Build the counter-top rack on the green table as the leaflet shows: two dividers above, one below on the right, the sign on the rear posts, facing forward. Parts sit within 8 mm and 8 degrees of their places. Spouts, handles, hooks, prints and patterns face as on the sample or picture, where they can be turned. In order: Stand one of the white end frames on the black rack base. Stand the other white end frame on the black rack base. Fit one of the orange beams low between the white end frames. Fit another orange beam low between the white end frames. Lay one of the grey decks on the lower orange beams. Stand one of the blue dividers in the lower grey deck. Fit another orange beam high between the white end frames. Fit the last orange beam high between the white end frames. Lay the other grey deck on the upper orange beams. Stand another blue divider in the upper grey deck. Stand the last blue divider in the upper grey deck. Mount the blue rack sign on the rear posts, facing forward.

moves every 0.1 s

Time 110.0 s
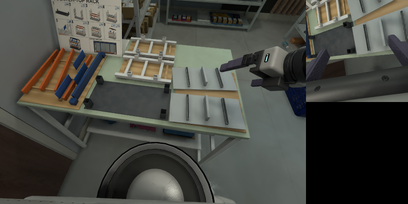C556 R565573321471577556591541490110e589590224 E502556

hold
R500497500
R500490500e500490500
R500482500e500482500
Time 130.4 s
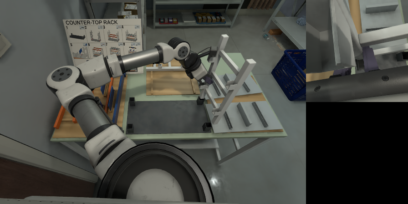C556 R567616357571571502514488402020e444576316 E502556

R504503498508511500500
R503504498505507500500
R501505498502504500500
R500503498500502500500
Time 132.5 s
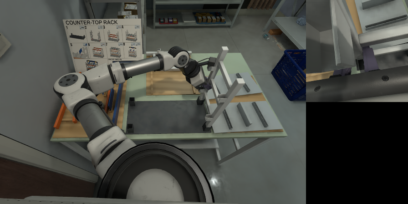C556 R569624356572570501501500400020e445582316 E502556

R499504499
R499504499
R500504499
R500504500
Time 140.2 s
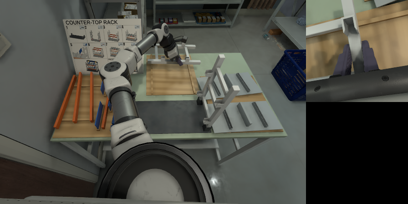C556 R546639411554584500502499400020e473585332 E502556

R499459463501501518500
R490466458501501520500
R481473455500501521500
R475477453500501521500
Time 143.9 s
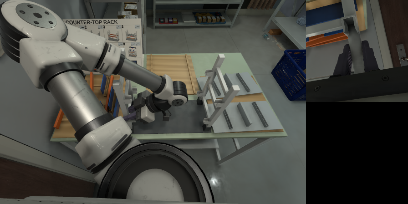C556 R475624317420560499501500400020e449535310 E502556

R500504500502500500500
R500504500
R500504500
R501505500
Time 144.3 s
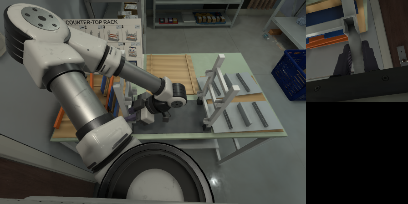C556 R475626317420560500501501400020e449537311 E502556

R501505500
R501505500
R500504500
R500504500
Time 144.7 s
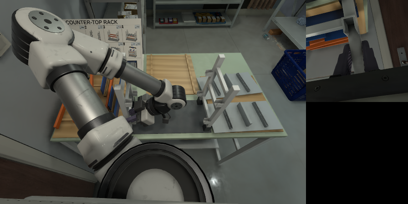C556 R475629317420560500501500400020e450539313 E502556

R500505500
R501505500
R501505500502500501500
R501504500
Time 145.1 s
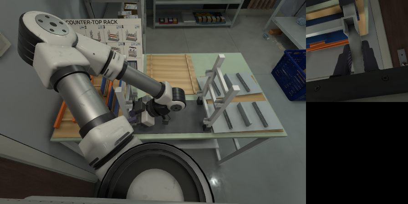C556 R475631317420559500501501400020e450541314 E502556

R500503500
R500502501
Re498505501
hold
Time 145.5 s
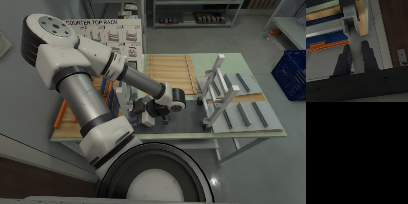C556 R475632317419559500501501400020e450543315 E502556

hold
hold
R500499500
hold
hold
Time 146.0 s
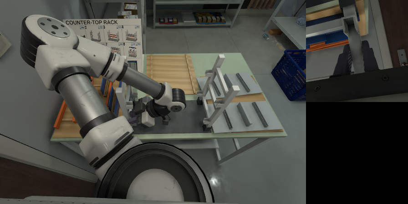C556 R475632317419559500501501400020e450543315 E502556

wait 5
R501499500501500500512
R500500500500500500500
hold
hold
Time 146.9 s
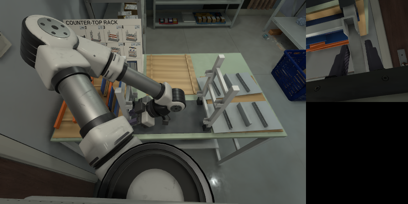C556 R475632317419559500501501400032e450543315 E502556

hold
R503499500
R508496500
R514492501
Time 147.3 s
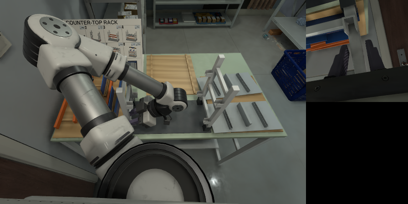C556 R477631317419559500501501400032e451543315 E502556

R518488501
R522485501500500500503
R525481501
R527473506499502499500
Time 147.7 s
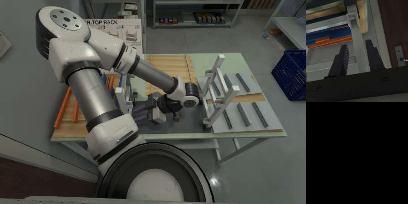C556 R485625317420559500501501400032e456541319 E502556

R529463512499505499500
R523455518498509498500
R514451523497513497500
R500452525496515496500e481473470
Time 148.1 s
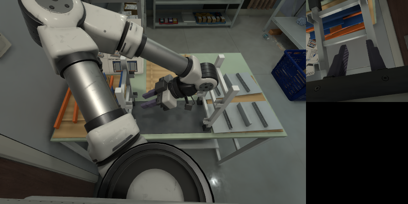C556 R494609324422562507489498401034e460530315 E502556

R489456524495517495500
R480462522495518495500
R474469520496518495500
R470475518496517495500
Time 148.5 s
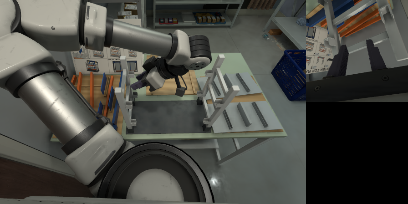C556 R487591334432569523463494407035e446524298 E502556

R468481516496517495500
R466485515496517496500e458521453
R464488514496516496500e460528454
R461492513496516496500
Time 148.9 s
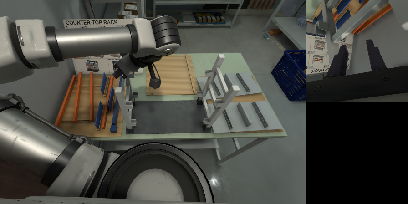C556 R475586339442575532445492417035e429531279 E502556

R459496513496516496500
R458500513496516496500
R457503514496515495500
R455507515497515495500
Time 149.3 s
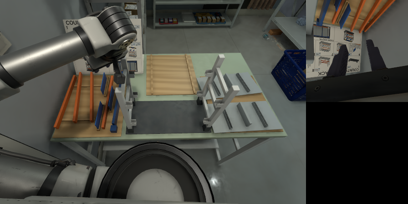C556 R458585345454580539428492432035e419542260 E502556

R454511515497515496500
R454516516497515496500
R454520517496515496500
R454524519496515496500e494532487
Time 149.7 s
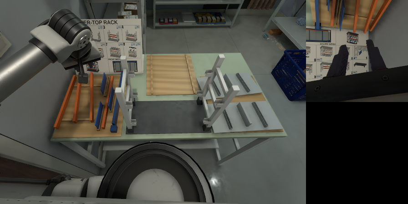C556 R439591351468585543415494448035e415554247 E502556

R455527520497514496500
R457531520497512496500
R459533521498511497500
R463536522498510498500
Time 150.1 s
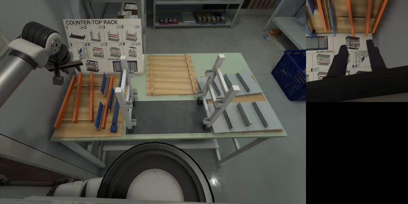C556 R421603360481588543407497465035e413565247 E502556

R465539522498509498500
R469542522498508498500
R472544522498508498500
R476546522498507498500
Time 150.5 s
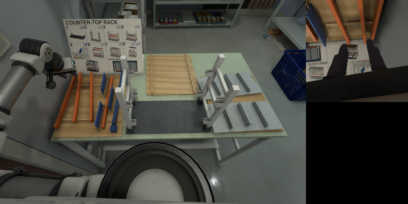C556 R406622369490590542403500478035e413575253 E502556

R479548522499505499500
R484547520499503499500e505527521
R490543516499502500500
R495533511500501500500
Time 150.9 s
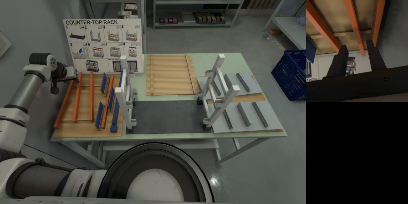C556 R400641376493591541402501482035e415585261 E502556

R498522507500501500500
R500512504
hold
hold
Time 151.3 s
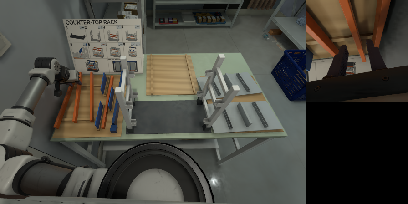C556 R400645378494591541402501483035e416588264 E502556

hold
hold
R500505501
R499511502
R499518504500500501500
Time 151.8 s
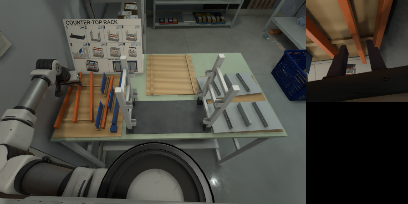C556 R400648378493591542402501483035e416588264 E502556

R499520505
R500519504
R500514503
R499509502
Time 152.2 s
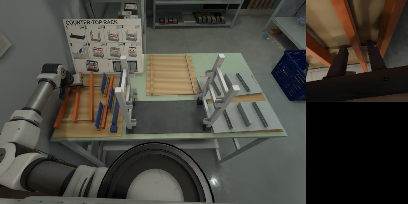C556 R400654380493591542402500483035e417592266 E502556

R499506501
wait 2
R500500500
R500500500500500500465
hold
